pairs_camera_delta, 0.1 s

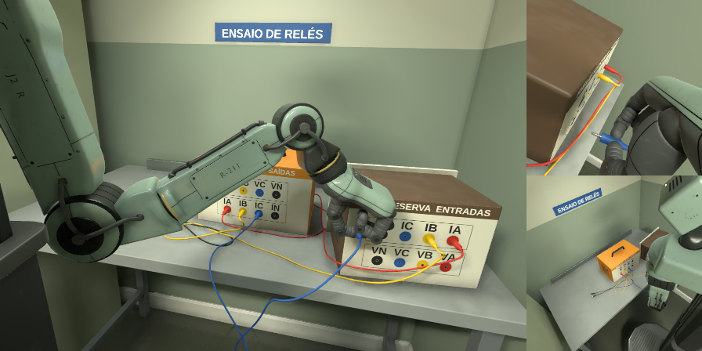R 184 123 570, 3 89 46, 99 5 -16, 0, tips 23 43 128, 25 66 130, 8 54 76, -14 51 67. Base. Camera 1271, 4 -95 -31

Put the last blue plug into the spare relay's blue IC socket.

position x=+50 y=+15 z=-5 rotation rx=+3.8 ry=+0.8 rz=-5.2 thumb thumb_x=+4 thumb_y=+23 thumb_z=-14 index index_x=+4 index_y=-22 index_z=-16 middle middle_x=+0 middle_y=+0 middle_z=+0 ring ring_x=+0 ring_y=+0 ring_z=+0 | base forward=+0 left=+0 turn_left=+0.0
